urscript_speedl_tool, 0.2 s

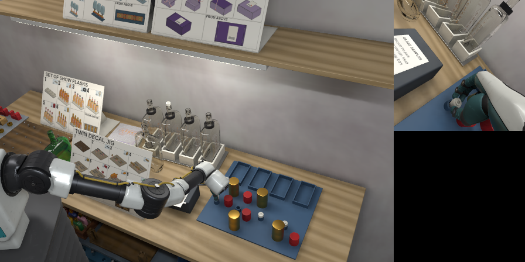R -19 1270 1069, 0 100 0, 5 0 100, 14, tips 15 31 124, 24 59 126, 6 61 125, -10 40 65, -21 39 58. Base. Camera 1328, -5 65 76, 100 8 0

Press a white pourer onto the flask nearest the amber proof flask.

speedl(in_tool([0.061, 0.084, -0.151, 0.00, 0.00, -0.18]), a=5)
rq_move(255)
set_thumb([0.000, 0.008, -0.003])
set_index([0.001, -0.011, -0.005])
set_middle([-0.004, -0.011, -0.003])
set_ring([0.000, 0.000, -0.006])
set_little([0.000, 0.000, 0.000])
set_base([0.000, 0.000, 0.00])
